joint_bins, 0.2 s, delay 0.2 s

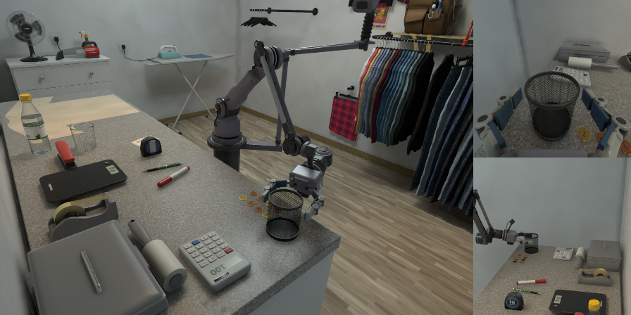R joints -43 46 146 -79 73 -93, 558 216 73, 85 -49 -19, -50 -87 -1, 104. Camera 1133 159 488, -89 -9 -45, -11 99 2

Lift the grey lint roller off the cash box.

125 121 123 128 131 129 254
